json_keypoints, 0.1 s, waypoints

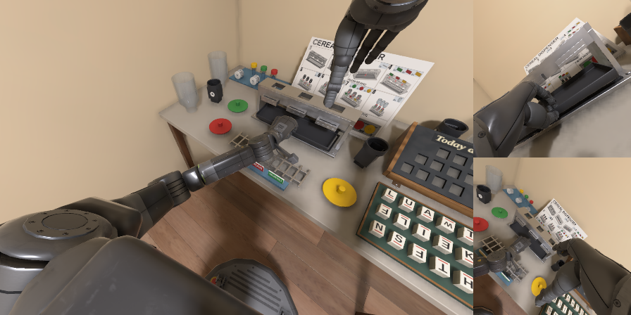R 437 13 383, 0 0 -100, 100 0 0, 96, tips 15 -12 123, 21 106 124, 4 106 125, -13 107 122, -28 104 102. L 660 76 43, 65 -14 -75, -73 19 -66, 0, tips 15 -40 124, 24 -54 126, 7 -55 125, -10 -42 56, -22 -41 51. Base. Head 26 48. Camera 106 35 545, 54 29 -79, 43 -90 -4
{"right": {"points": [436.5, 12.9, 503.4, 378.8, 12.9, 383.3, 494.8, 12.8, 383.5], "thumb": [14.9, -12.0, 123.1], "index": [21.1, 105.7, 124.2], "middle": [3.9, 106.3, 125.3], "ring": [-12.5, 106.7, 121.6], "little": [-28.2, 104.4, 102.2]}, "left": {"points": [582.7, 93.1, 133.1, 652.9, 78.4, 36.4, 667.5, 74.6, 49.6], "thumb": [15.2, -40.1, 124.0], "index": [23.7, -54.2, 125.5], "middle": [7.2, -54.6, 125.3], "ring": [-9.9, -42.0, 56.3], "little": [-21.7, -41.0, 50.9]}, "base": [0.0, 0.0, 0.000], "head": [0.449, 0.832]}

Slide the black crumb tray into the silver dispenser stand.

{"right": {"points": [437.4, 12.9, 503.1, 379.3, 12.7, 383.1, 495.3, 12.7, 383.0]}, "left": {"points": [595.4, 90.4, 132.3, 663.8, 75.5, 34.4, 678.6, 71.7, 47.3], "thumb": [16.2, -54.0, 119.0], "index": [21.9, -46.1, 122.5], "middle": [6.1, -46.6, 121.2], "ring": [-10.0, -42.3, 56.2], "little": [-20.9, -40.2, 51.3]}, "base": [0.0, -0.6, 0.000]}
